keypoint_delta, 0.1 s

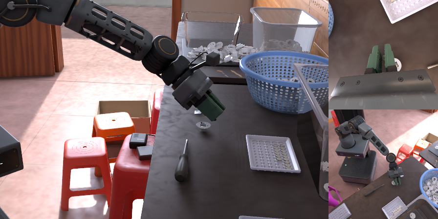R 131 419 910, 72 64 -28, -38 2 -92, 11. Camera 463, 1 42 91, 100 -2 0

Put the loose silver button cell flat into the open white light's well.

R492500496498500496501500504
